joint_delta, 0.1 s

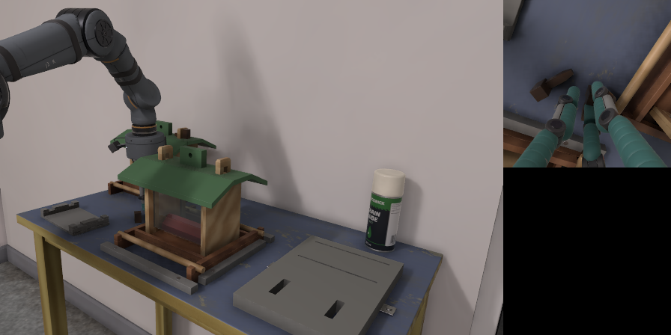R joints 8 -49 62 72 -14 51 25, 576 293 5, 4 3 -100, -6 100 3, 20. Torso joints 847. Base. Camera 295 -697 385, 51 82 -26, 86 -51 5

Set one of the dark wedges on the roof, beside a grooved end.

R501499478508495517495490 B500500500
